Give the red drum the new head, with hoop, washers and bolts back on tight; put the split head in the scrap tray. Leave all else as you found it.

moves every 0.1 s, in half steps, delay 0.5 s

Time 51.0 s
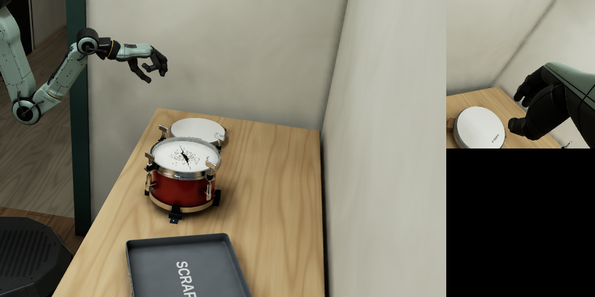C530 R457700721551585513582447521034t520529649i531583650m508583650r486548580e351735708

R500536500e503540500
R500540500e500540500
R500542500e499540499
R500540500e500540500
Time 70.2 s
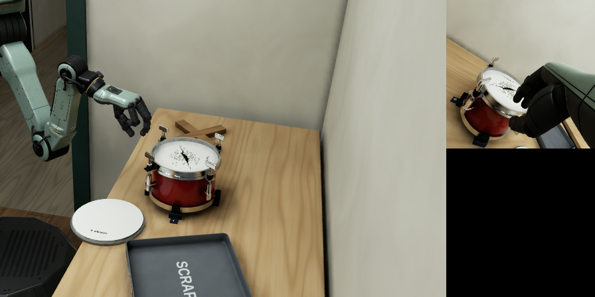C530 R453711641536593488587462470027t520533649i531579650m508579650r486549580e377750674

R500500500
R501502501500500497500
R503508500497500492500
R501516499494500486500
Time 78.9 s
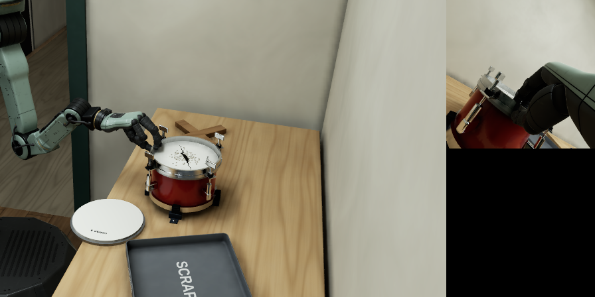C530 R464726641569567474563426476008t520544647i530572651m510571650r486551568e351765698

hold
hold
hold
R497492500
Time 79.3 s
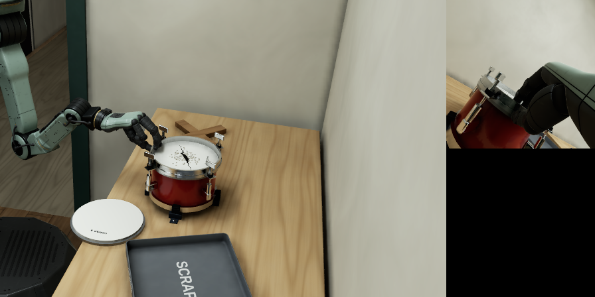C530 R464726641569567474563426476008t519544647i530572651m507571650r486552567e351765698

R497486500
R499480501
R499478501
R499484501497500497500
Rt502526490i498480492m500484491
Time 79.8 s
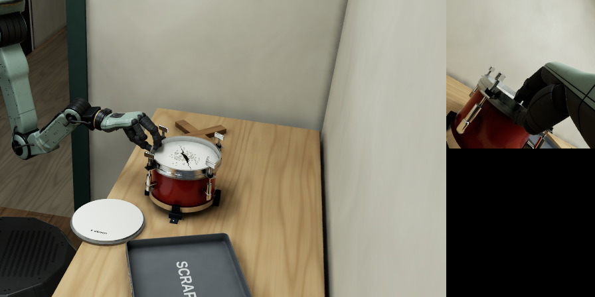C530 R464726641569567474563426476008t519544647i530572651m507571650r486552567e351765698

R497488503
R496490502496500493500
hold
Rt499527489
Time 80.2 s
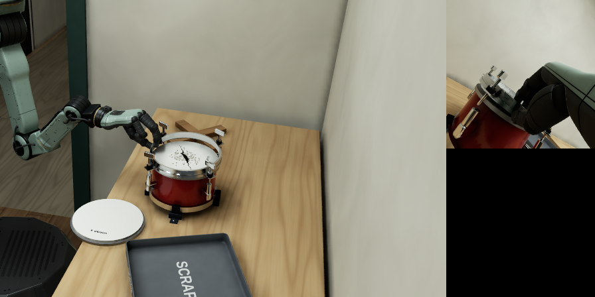C530 R464723641569568474563426476008t520544647i530572651m507571650r486552567e352764697

R499494501496500496500
hold
hold
hold
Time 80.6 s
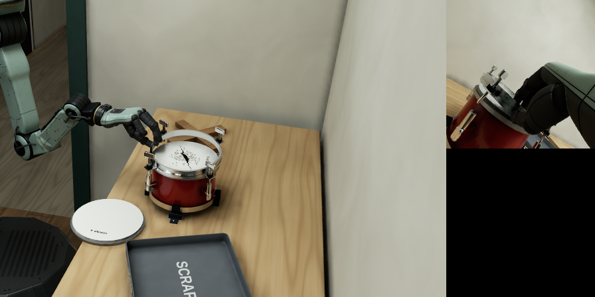C530 R464722641569567474563426476009t522543647i530572651m508571650r486552567e353764697

hold
R497494503494500494500
R497496503
R497498503493500496500t498526489m498484490
R497500503491498497500
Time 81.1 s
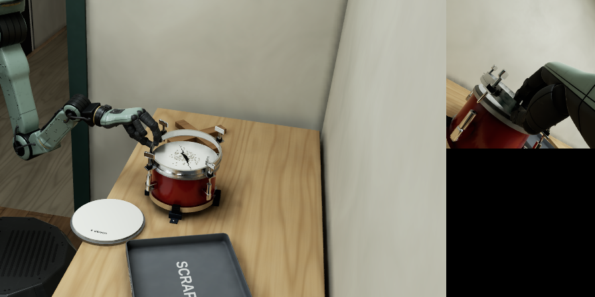C530 R464722641570567474562426476009t522543647i531572651m508571650r486552567e353764697

R497500503491498497500
R497500500490500496500
R497500500490500496500
R496500502491498497500
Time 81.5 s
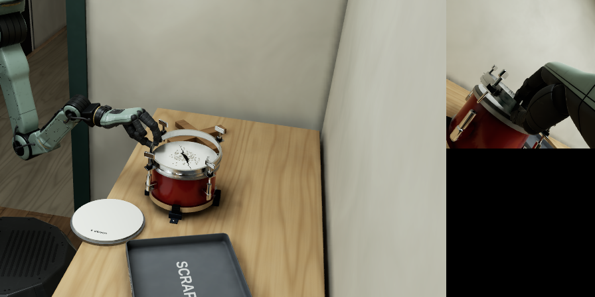C530 R464722641570566473562425477009t522543647i531572651m508571650r486552567e352764697

R497498500
R499498501494500497500
R499496501t498526490i497481492
hold
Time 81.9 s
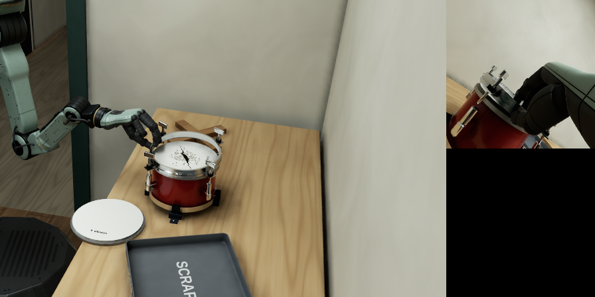C530 R464723641570565470563424481009t521543647i530572650m506571650r486552567e351765698

hold
hold
hold
R497492500
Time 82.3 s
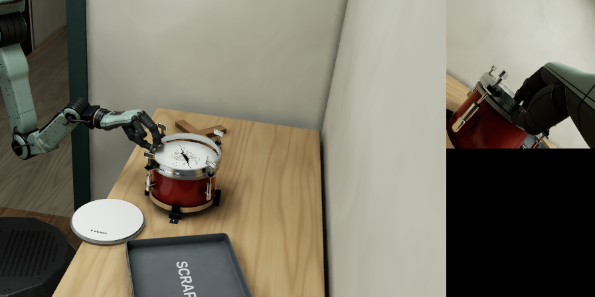C530 R464724641569565469563425483009t520543647i530571650m506571650r486552567e351765699

hold
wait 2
Rt497526490m501483490
hold
R499496501
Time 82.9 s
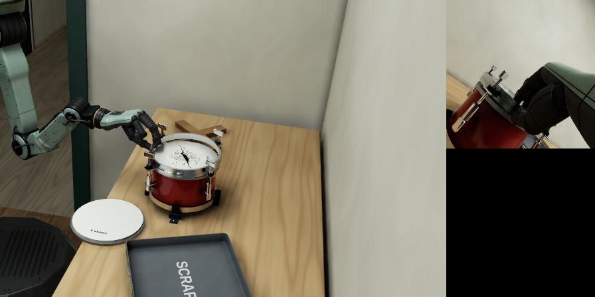C530 R464724641569565469563425483009t520542647i530571650m506571650r486552567e351765699

R499496501496500496500
R500498503
R500498503496502496500
R500498503496502496500
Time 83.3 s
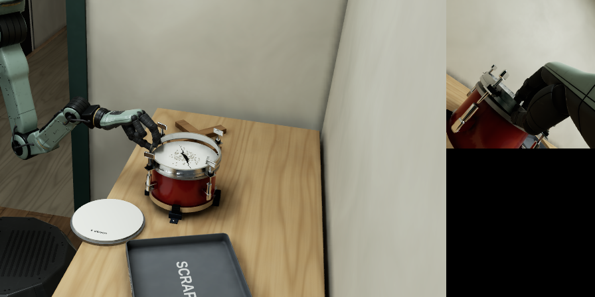C530 R464724641569565469563425483009t520542647i530571650m507570650r486552567e351765699

hold
R499496501496498496500
hold
hold
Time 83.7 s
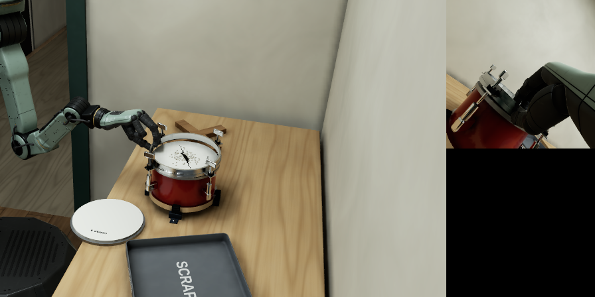C530 R464724641569565468563424483009t520542648i530571650m510570650r486552567e350765699

R500496500
hold
hold
R500496500497502497500
